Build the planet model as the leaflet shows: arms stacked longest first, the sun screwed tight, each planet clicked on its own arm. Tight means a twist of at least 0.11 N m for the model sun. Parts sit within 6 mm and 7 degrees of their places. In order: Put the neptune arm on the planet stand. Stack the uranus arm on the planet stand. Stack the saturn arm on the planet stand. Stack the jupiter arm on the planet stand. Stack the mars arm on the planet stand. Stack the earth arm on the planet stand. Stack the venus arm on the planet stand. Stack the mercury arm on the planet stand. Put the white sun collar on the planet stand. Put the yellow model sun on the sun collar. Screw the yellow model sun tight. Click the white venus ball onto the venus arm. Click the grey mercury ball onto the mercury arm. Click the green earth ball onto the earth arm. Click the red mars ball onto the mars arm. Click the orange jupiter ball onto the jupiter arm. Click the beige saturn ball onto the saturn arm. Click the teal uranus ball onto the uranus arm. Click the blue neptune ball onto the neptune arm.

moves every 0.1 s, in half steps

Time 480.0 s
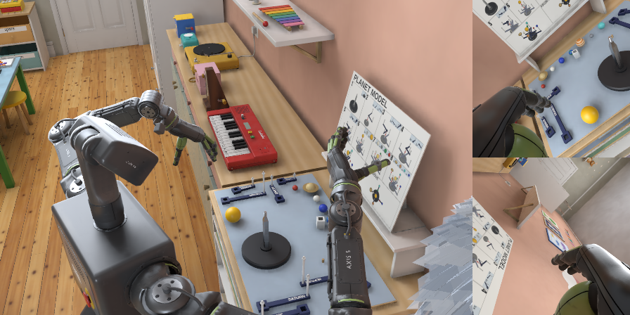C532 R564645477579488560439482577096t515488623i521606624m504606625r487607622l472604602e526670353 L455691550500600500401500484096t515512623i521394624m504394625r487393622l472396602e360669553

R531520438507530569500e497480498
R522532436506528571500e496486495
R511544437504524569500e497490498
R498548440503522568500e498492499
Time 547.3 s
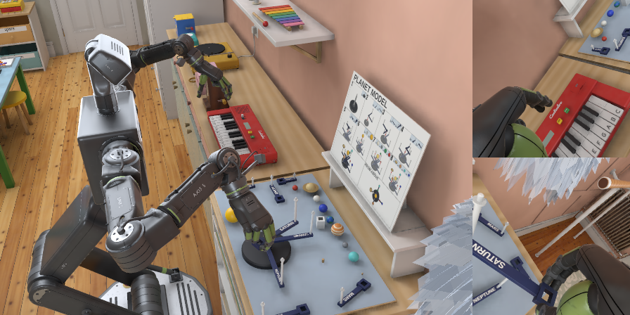C532 R500702471500600500568500427022t516528625i523565625m507565626r490542556l478542551e430672437 L466691662500600500402500521096t515512623i524395624m506394625r490460566l478461560e379669700

R513484583500432500500
R515494585500434500500
R515498585500434498500
R512500586502432498500
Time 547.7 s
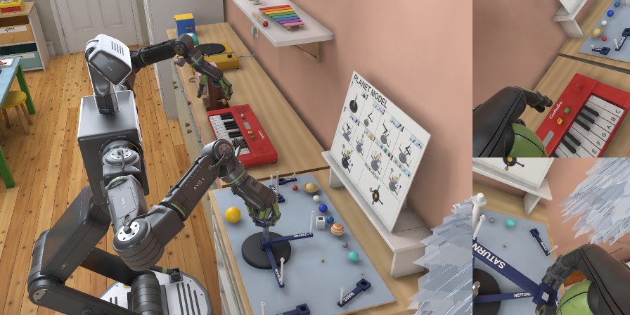C532 R503701490501600500595499469022t516528625i523565625m507565626r490542556l478542551e434672438 L466691663500600500402500521096t515512623i524395624m506394625r490460566l478461560e379669700

R512502586502432500500
R513506585502434500500e525498509
R513516572502440498500e519496506 Le498494498
R509528553502452498500
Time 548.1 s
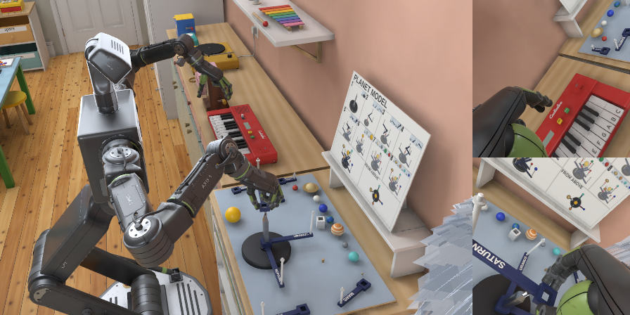C532 R506703506501600501599499515022t516528625i523565625m507565626r490542556l478542551e439672440 L466692663500600500402500521096t515512623i524395624m506394625r490460566l478461560e379668700

R503528531502468500500
R502516511
R500504500
R498498498500500498500
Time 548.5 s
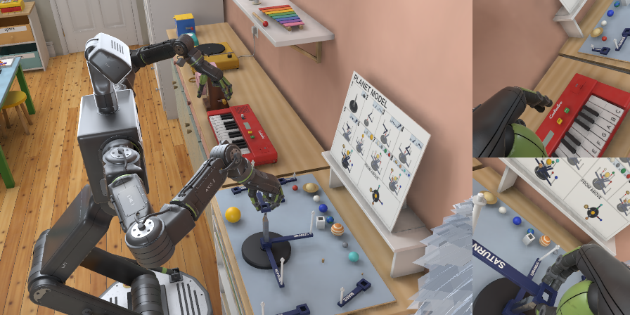C532 R506706509500600501597500525022t516528625i523565625m507565626r490542556l478542551e440672440 L466692663500600500402500521096t515512623i524395624m506394625r490460566l478461560e379668700

R498498500
hold
R500502500
R500506500
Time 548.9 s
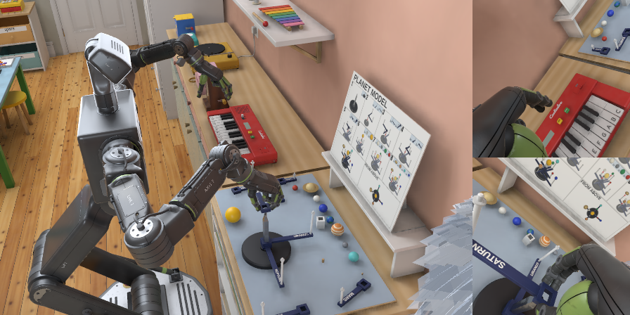C532 R506707509501600501597499525022t516528625i523565625m507565626r490542556l478542551e439672440 L466691663500600500402500521096t515512623i524395624m506394625r490460566l478461560e379668700

R500516498
R500526498
R500532498
R500532500
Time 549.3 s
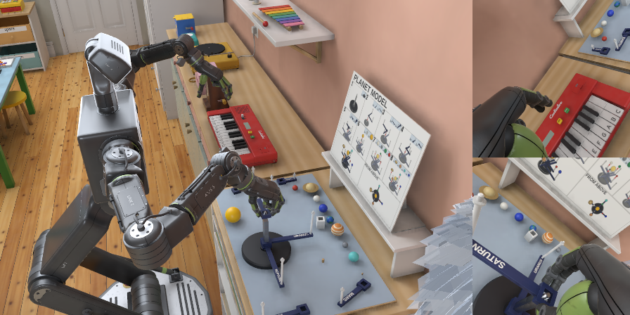C532 R506713509501600501597499525022t516528625i523565625m507565626r490542556l478542551e438673440 L466691663500600500402500521096t515512623i524395624m506394625r490460566l478461560e379668700

R500530500
R500526500t501526491i499487496m498485494r500501500
R498520500
R498514500
